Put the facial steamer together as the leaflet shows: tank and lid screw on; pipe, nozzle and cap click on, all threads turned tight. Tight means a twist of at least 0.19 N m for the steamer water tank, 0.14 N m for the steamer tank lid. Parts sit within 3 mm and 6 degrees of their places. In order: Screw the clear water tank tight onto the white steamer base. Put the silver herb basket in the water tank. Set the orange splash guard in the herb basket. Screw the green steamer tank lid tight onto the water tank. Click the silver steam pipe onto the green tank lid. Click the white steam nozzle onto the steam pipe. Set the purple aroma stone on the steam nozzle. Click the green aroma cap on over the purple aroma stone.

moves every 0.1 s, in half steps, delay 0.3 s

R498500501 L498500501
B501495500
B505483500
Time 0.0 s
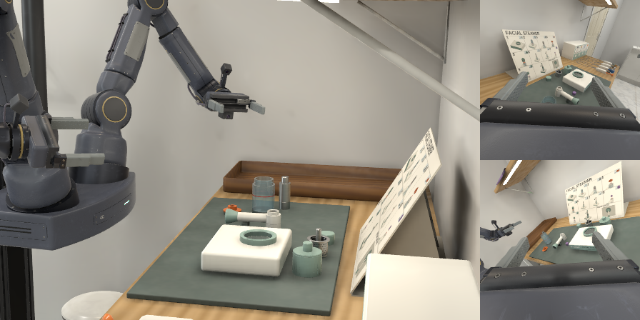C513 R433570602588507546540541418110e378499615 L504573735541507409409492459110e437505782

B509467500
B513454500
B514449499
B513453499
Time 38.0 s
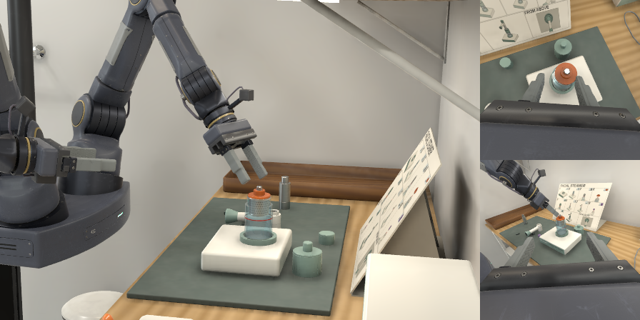C513 R446576578583518553556482419079e379500586 L510593632551578464443500418052e447500707

R584534530403448449500 L525522619500482500500
R581534529409446447500 L527524619500480500500
R581534529411442446500 L526524617500480500500
R579534528413440445500 L524522618500480500500e490498517
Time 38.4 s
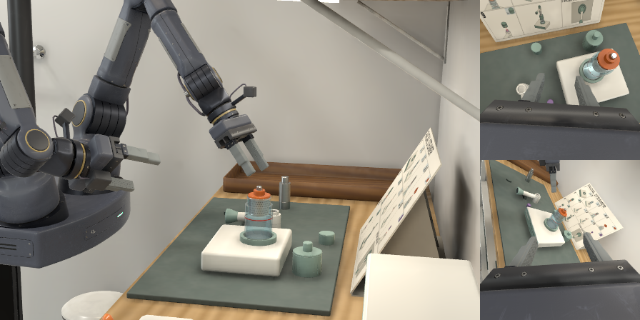C513 R463584585572532562556421475079e383503578 L515597657555579471453500412052e444498717

R578532526414438444500e542534455 L524522618502482499500
R565528521429446453500 L521518597501484497500
R557524518438452460500 L519516587499486498500
R550522516442456465500 L517514577500488500500e509504516
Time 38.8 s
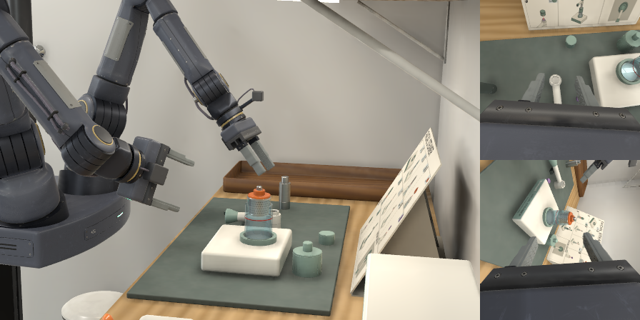C513 R480591590559546566517412545079e391509569 L520602680558579479465500406052e441497721

R555524518437448463500 L519516589501486497500e518512555
R562528520430436462500 L523518603500484496500e522518575
R569532519426426461500 L526522617498482496500e521522582
R568532518425424464500 L526520617498482496500
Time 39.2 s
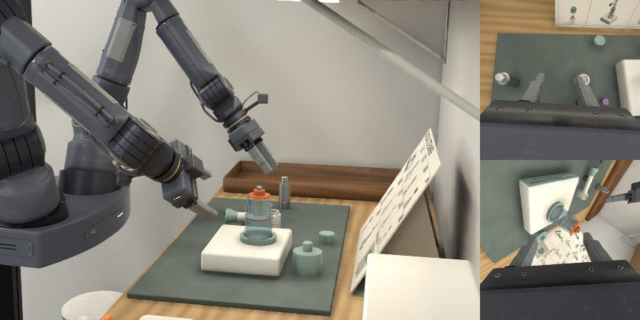C513 R492596594550559563473442577079e400514565 L524605698560578485475501403052e443498725

R565532516425420466500 L520516596498484496500
R564530515428416471500 L514512570499488498500
R564532515433410478500 L507508538
R566530514435408484500
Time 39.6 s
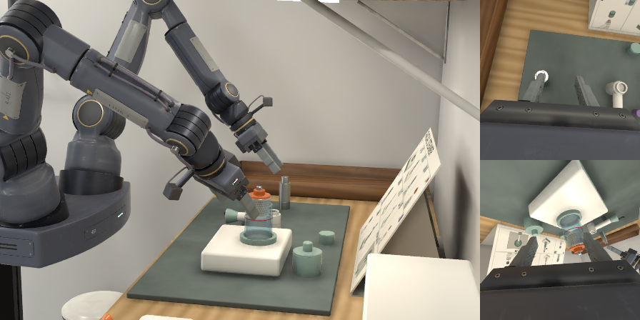C513 R506603598537578550422496563079e416518566 L529609720564576491487500401052e446503740

R564530513442406489500
R564528513443400493500
R563528511448398500500
R564526513455396506500
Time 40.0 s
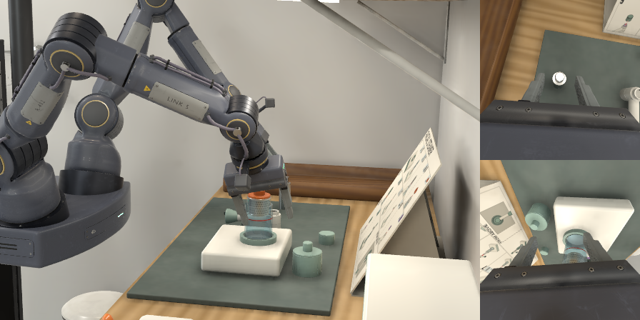C513 R520609601521593530403523496079e435525574 L530610725564576493489500401052e446504743

R557524511463406511500
R547520509472420511500 L498498501
R528510504482450508500
hold
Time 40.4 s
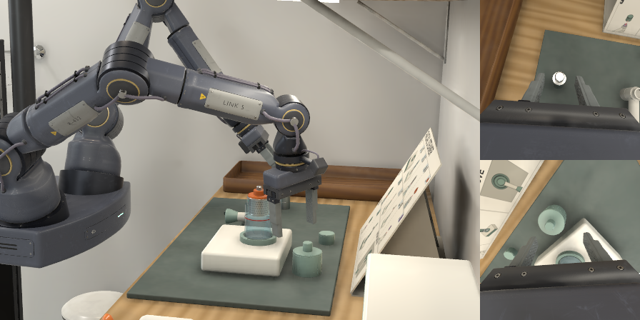C513 R532615603506599510426511433079e450535584 L530610725564576493489500401052e446504743

hold
hold
hold
hold
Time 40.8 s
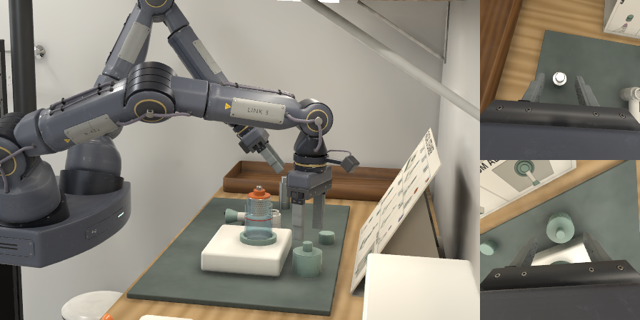C513 R537617604500600500449499414079e460545594 L530610725564576493489500401052e446504743

L497498497
L496500495
hold
R497498499
hold
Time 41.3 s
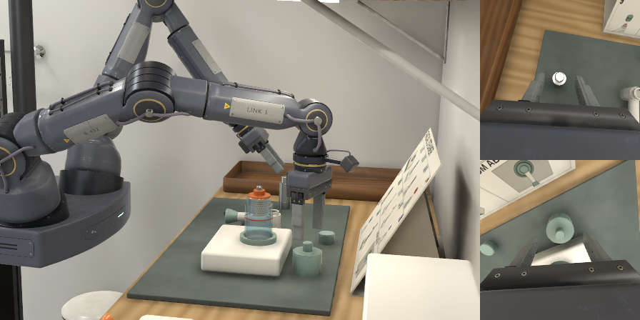C513 R537617604500600500449500414079e460545594 L530610724564576493489500401052e446504743

hold
R497510499
R498526501500498500500
R498548501
R498562501
R497560499
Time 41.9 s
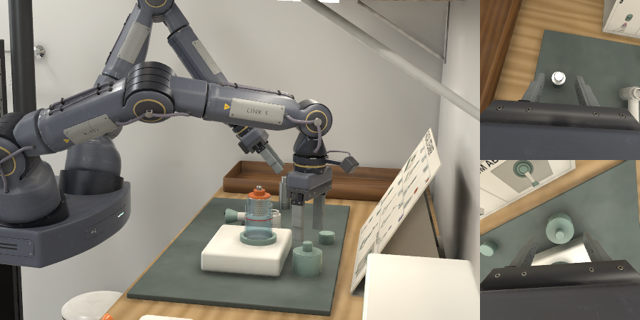C513 R537619604500600500449500414079e461546594 L530611724564576493489500401052e446504743

R497550499
R497530499
R497516499
hold
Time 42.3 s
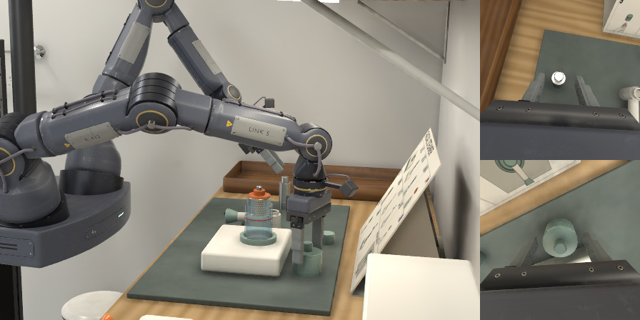C513 R537631604500600500449500414079e462551593 L530611724564577493489500401052e446504743

R498500501
hold
hold
hold
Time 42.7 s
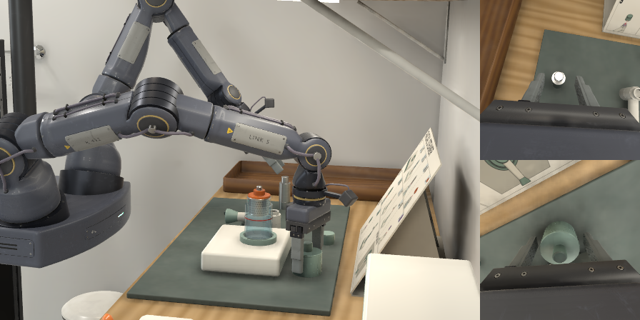C513 R537633604500600500449500414079e463552593 L530611724564576493489500401052e446504743

hold
R497498499500500500477
hold
hold
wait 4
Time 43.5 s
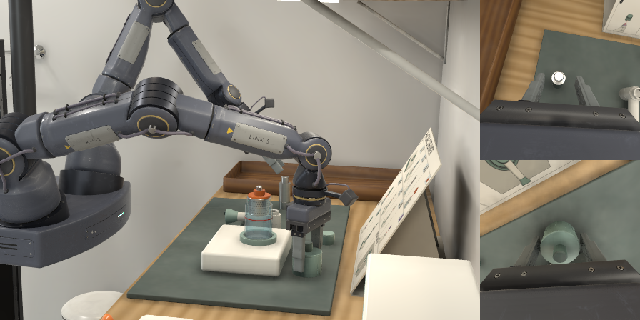C513 R537633604500600500449500414059e463552593 L530611724564577493489500401052e446504743

hold
R498464501
R498428501
R496398502
R493390503
R488380507502496499500
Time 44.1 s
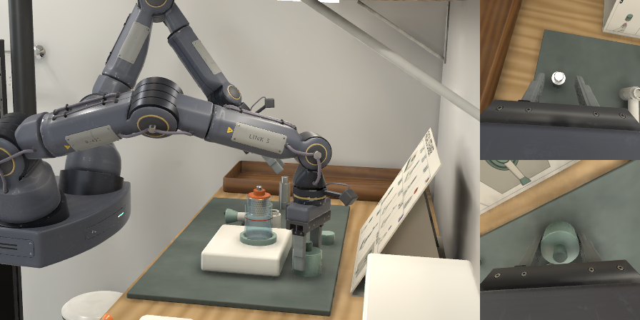C513 R537629604500600500449500414059e462549593 L530611724564577493489500401052e446504743

R477384514500494500500
R462392524500488500500
R445404535500484500500
R427426547500478500500
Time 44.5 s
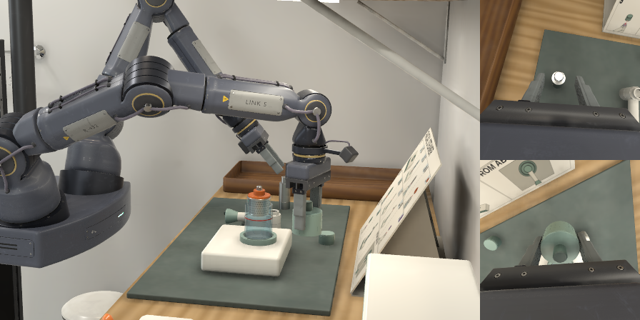C513 R536606605500600500451500413059e457538595 L530611724564577493489500401052e446504743

R415452557501476502500
R419480555501478502500
R434504544500482500500
R460510525
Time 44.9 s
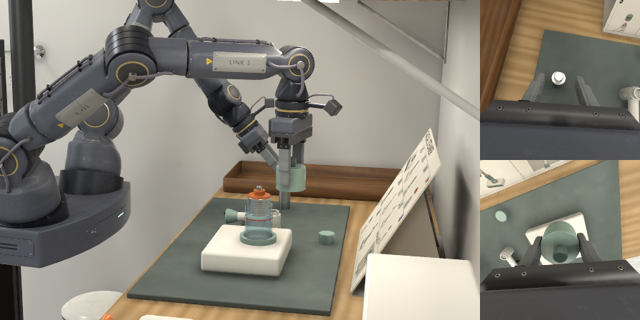C513 R524589614501600500462500407059e446523593 L530611724564577493489500401052e446504743

R484504509
R496500500501500502500
hold
hold
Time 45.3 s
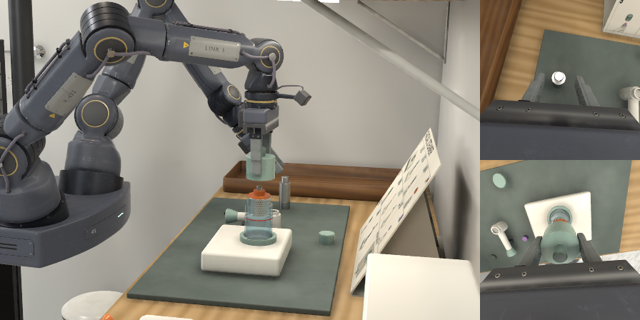C513 R513588621501600500472500404059e441518592 L530611724564577493489500401052e446504743

R500506500
R500512500
R500516500
R500516500
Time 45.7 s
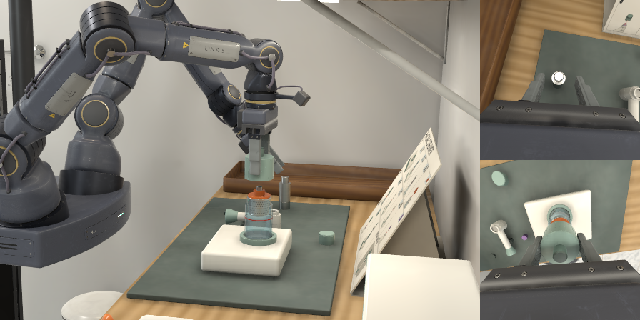C513 R513589621500600500472500404059e441519592 L530611724564577493489500401052e446504743

R497518499
R497518499
R497522499
R498524501
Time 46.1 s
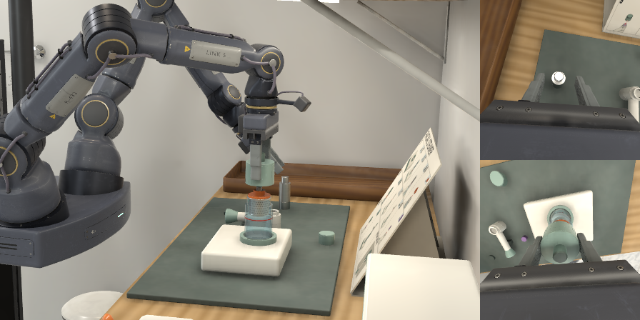C513 R513592621500600500472500404059e442520592 L530611724564577493489500401052e446504743

R497524499
R497518499
R497514499
R498512501
